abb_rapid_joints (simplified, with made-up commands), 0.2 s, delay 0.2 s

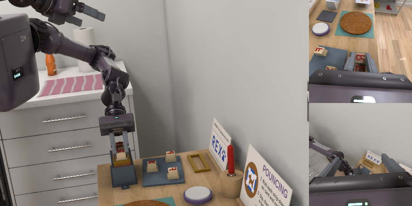R joints 112 62 -56 136 -65 11 -57, 400 -45 514, 56 67 -49, 81 -56 16, 110. L joints 49 45 -74 114 -36 -15 -118, 442 -40 103, 26 -72 -64, -94 -34 0, 27. Torso joints 740. Base. Camera 875 -1249 658, -24 92 -31, 97 22 -10
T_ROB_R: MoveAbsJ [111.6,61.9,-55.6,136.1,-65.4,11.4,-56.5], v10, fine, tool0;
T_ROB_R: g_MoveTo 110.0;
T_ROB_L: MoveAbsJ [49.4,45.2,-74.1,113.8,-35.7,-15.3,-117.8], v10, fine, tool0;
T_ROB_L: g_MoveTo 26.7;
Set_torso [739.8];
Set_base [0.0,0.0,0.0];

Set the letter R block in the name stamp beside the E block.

T_ROB_L: MoveAbsJ [48.6,45.0,-74.7,113.0,-34.4,-15.3,-119.2], v20, fine, tool0;
T_ROB_L: g_MoveTo 39.7;
